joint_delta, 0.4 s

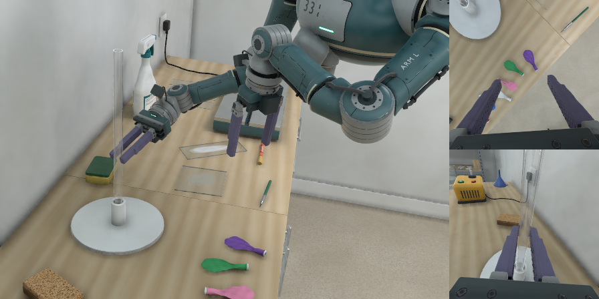R joints 0 9 24 65 92 -46 78, 420 -255 193, 88 36 -32, 38 -93 0, 19. L joints 54 10 -75 108 -120 99 1, 241 -29 294, -3 -13 -99, -100 -3 3, 80. Torso joints 884. Camera 869 696 801, -54 -69 -48, -82 57 10

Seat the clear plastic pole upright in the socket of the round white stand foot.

R520499510449517491455482
